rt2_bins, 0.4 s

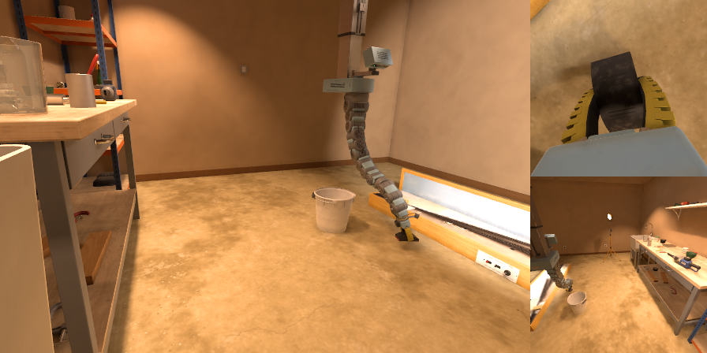R 606 55 85, 19 34 -92, 88 -48 0, 61. Base. Camera 1631 -1503 929, -85 45 -27, 46 89 2

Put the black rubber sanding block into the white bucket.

0 128 127 133 128 128 128 110 128 128 128
